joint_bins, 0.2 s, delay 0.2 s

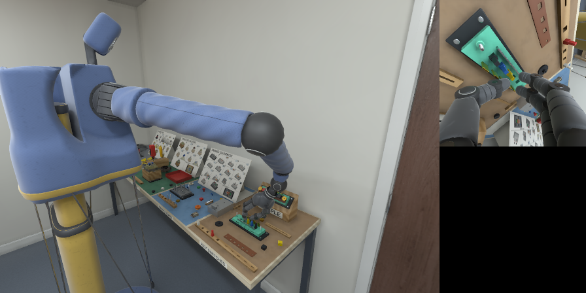R joints 74 71 -105 95 -57 24 -27, 579 -482 68, -15 51 -85, -72 53 45, 13, tips 0 -16 173, 15 21 178, -15 17 177. Torso joints 910. Base. Camera -179 -1102 720, 64 72 -26, 75 -67 -1

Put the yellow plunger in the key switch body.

129 133 131 141 126 124 135 45 128 127 129 128 128 128 128 128 128 128 128 128 128
